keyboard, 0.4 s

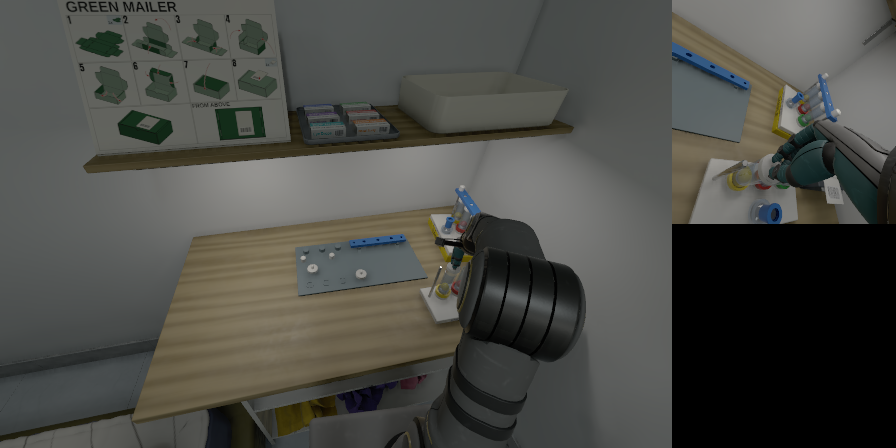R 331 544 480, -3 100 -9, 41 9 91, 2, tips 12 32 105, 18 48 105, 4 46 105. Base. Camera 710, 0 64 77, 100 0 0

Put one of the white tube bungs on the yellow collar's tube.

> f1 x2
